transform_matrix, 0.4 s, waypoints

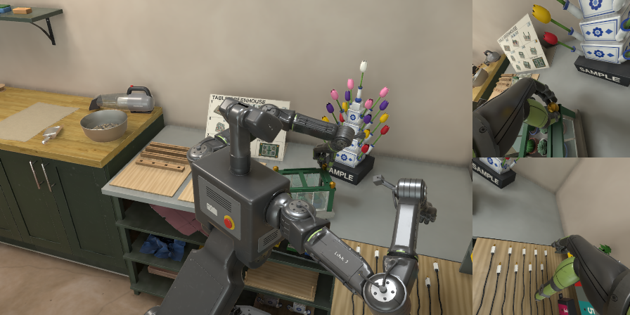R 333 -419 254, 0 0 -100, 100 0 0, 96, tips 15 -12 123, 21 106 124, 4 106 125, -13 107 122, -28 104 102. L 540 34 166, 0 0 -100, -31 -95 0, 19, tips 15 -30 125, 24 -63 126, 6 -63 126, -10 -40 66, -21 -39 59. Base. Camera -652 -739 1065, 57 63 -53, 74 -67 -1
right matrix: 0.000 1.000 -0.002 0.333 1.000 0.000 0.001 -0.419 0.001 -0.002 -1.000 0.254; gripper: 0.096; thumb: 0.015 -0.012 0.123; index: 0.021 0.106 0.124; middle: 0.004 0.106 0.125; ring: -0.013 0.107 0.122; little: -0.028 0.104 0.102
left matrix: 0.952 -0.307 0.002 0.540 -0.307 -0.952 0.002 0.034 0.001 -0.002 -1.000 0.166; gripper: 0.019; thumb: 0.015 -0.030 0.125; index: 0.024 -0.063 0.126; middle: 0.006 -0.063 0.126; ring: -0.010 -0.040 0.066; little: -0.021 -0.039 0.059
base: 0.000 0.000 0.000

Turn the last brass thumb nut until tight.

right matrix: 0.000 1.000 -0.002 0.333 1.000 0.000 0.000 -0.419 0.000 -0.002 -1.000 0.254
left matrix: 0.364 -0.932 0.005 0.539 -0.932 -0.364 -0.001 0.035 0.003 -0.005 -1.000 0.167; gripper: 0.002; thumb: 0.015 -0.037 0.122; index: 0.024 -0.061 0.125; middle: 0.006 -0.060 0.124; ring: -0.009 -0.040 0.061; little: -0.021 -0.039 0.056
